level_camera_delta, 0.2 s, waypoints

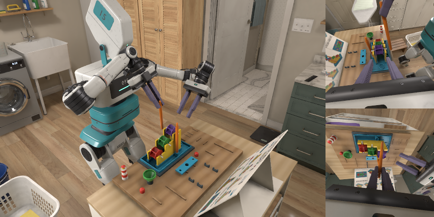R -31 529 936, 49 85 -20, 69 -23 69, 13. L 87 624 1008, -48 71 -51, -73 -1 68, 48. Camera 832, -2 51 86, 100 3 0

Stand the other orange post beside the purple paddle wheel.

R499522514484490500487 L500500500500500500500
